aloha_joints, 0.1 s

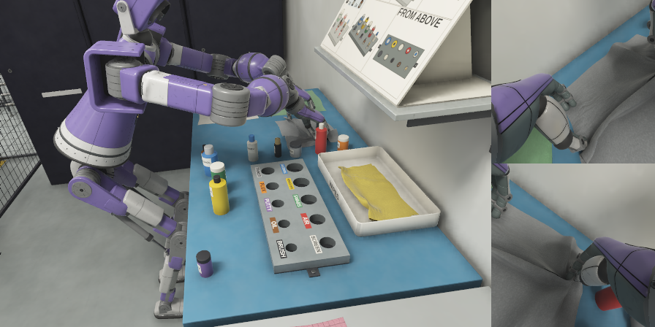R joints 112 34 -96 91 -134 62 -110, 625 -102 15, 0 0 -100, 100 1 0, 0, tips 9 62 118, 22 56 124, 4 75 124, -13 65 122. L joints 92 25 -64 86 35 -79 53, 627 82 17, -7 1 -100, -100 -2 7, 57, tips 15 -10 125, 21 -81 125, 4 -82 125, -12 -85 122. Torso joints 358. Base. Camera 326 -1164 597, 5 85 -52, 99 -11 -8
[1.597, 0.444, -1.110, 1.499, 0.617, -1.382, 0.927, 0.59, 0.015, -0.010, 0.125, 0.021, -0.081, 0.125, 0.004, -0.082, 0.125, -0.012, -0.085, 0.122, 1.946, 0.592, -1.673, 1.587, -2.334, 1.081, -1.923, 0.00, 0.009, 0.062, 0.118, 0.022, 0.056, 0.124, 0.004, 0.075, 0.124, -0.013, 0.065, 0.122, 0.358, 0.000, 0.000, 0.000]

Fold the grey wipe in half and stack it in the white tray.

[1.606, 0.425, -1.109, 1.452, 0.624, -1.367, 0.907, 0.65, 0.015, -0.010, 0.124, 0.021, -0.089, 0.125, 0.004, -0.084, 0.125, -0.012, -0.085, 0.122, 1.946, 0.590, -1.673, 1.583, -2.332, 1.080, -1.926, 0.00, 0.018, 0.075, 0.112, 0.021, 0.045, 0.120, 0.004, 0.072, 0.124, -0.013, 0.065, 0.122, 0.358, 0.000, 0.000, 0.000]
